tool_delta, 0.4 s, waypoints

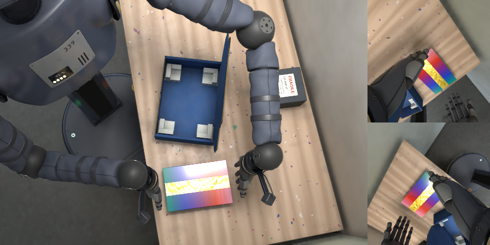R -3 1104 46, 85 53 5, -51 84 -19, 29, tips 56 104 74, 26 141 100, 5 154 102, -18 145 97, -40 123 85. L 108 1105 63, -83 52 -18, -54 -84 5, 29, tips 55 -104 74, 27 -144 97, 4 -153 102, -17 -145 97, -40 -123 85. Base. Camera 1266, 1 98 21, 100 -1 0

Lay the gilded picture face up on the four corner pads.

R494537538501501500501t500500500i500503496m500499500r500500500l500500500 L496461534500499499501i500500500m500500500r500500500l500500500 B500500500
